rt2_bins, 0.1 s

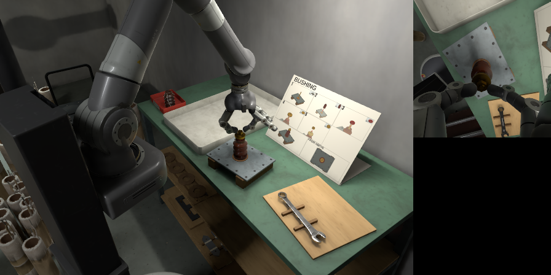R 575 11 179, 0 -1 -100, 80 -60 1, 18, tips 0 -22 158, 30 124 157, 0 19 160, -30 125 157. Base. Camera -218 -651 885, 56 60 -58, 70 -71 -6

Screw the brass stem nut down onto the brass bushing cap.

0 128 128 128 129 128 171 225 128 128 128 128 128 128 128 128 128 128 128 128 128 128 128
